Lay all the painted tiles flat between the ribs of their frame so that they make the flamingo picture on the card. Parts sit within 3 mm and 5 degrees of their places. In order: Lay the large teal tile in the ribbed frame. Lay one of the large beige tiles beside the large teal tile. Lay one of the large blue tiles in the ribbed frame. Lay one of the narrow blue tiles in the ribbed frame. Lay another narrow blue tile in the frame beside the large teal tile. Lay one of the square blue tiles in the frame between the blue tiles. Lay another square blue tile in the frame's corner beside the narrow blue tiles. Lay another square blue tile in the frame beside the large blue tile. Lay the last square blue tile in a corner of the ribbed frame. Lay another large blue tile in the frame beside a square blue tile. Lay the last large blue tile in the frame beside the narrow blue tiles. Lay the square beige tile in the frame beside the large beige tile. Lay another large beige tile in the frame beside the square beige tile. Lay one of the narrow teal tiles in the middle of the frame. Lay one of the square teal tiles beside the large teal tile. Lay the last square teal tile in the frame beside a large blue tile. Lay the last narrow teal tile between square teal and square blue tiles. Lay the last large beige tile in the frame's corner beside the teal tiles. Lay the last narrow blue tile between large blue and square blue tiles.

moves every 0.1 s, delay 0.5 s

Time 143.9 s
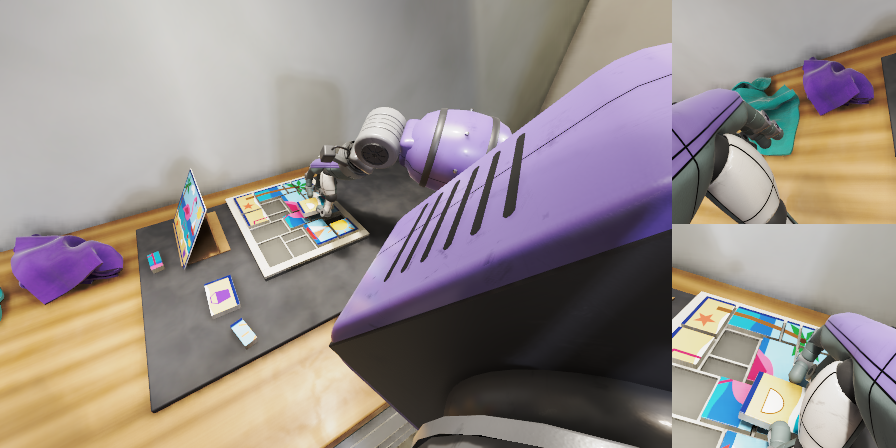C540 R486588374470595489458497591024t516520606i516574607m507544564r490542557e583547327 L424548286500600500587500450096t515512623i521394624m504394625r487393622e409531215 E439540

R496504497
R499504500
R500503501
hold
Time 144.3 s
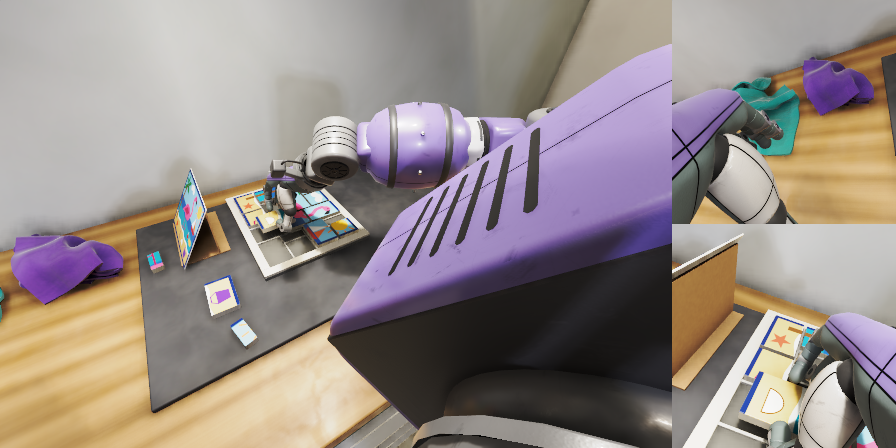C540 R469588364470594486451497587024t516520606i516574607m507544564r490542557e571539337 L424549286500600500587500450096t515512623i521394624m504394625r487393622e409531215 E439540

R500501500
hold
hold
hold
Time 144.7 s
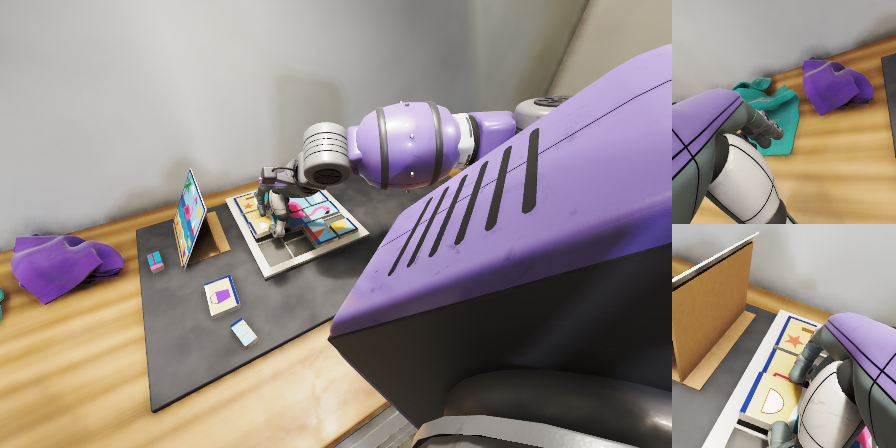C540 R466590363470594486450497586024t516520606i516574607m507544564r490542557e568536339 L424548286500600500587500450096t515512623i521394624m504394625r487393622e409531215 E439540

R500501501
R500504501
R500505500
R500505500
R500504500
R500503500
